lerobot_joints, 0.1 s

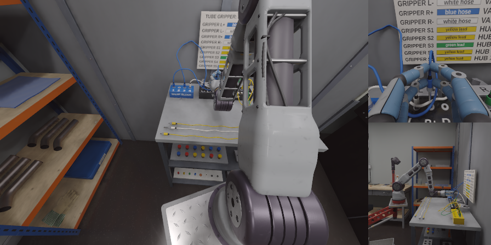R joints 21 42 128 1 -82 90, 905 -237 142, 93 -36 3, -36 -93 0, 0, tips 18 -7 147, 18 7 147, -18 11 146, -18 -11 145. Torso joints 410. Camera 287 166 500, 64 -20 -74, -30 -95 0
{"j1.pos": 20.7, "j2.pos": 42.1, "j3.pos": 128.3, "j4.pos": 0.5, "j5.pos": -82.3, "j6.pos": 89.7, "grip.pos": 0, "thumb_x.pos": 17.9, "thumb_y.pos": -6.8, "thumb_z.pos": 146.6, "index_x.pos": 18.4, "index_y.pos": 7.3, "index_z.pos": 146.7, "middle_x.pos": -18.4, "middle_y.pos": 11.1, "middle_z.pos": 145.7, "ring_x.pos": -18.4, "ring_y.pos": -10.9, "ring_z.pos": 145.3, "t1.pos": 410.5}

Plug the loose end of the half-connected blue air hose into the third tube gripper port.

{"j1.pos": 20.8, "j2.pos": 42.9, "j3.pos": 128.0, "j4.pos": 0.4, "j5.pos": -82.8, "j6.pos": 89.2, "grip.pos": 0, "thumb_x.pos": 18.1, "thumb_y.pos": 23.7, "thumb_z.pos": 126.3, "index_x.pos": 18.4, "index_y.pos": -34.5, "index_z.pos": 114.7, "middle_x.pos": -18.4, "middle_y.pos": -29.3, "middle_z.pos": 118.0, "ring_x.pos": -18.4, "ring_y.pos": 28.4, "ring_z.pos": 118.6, "t1.pos": 410.4}
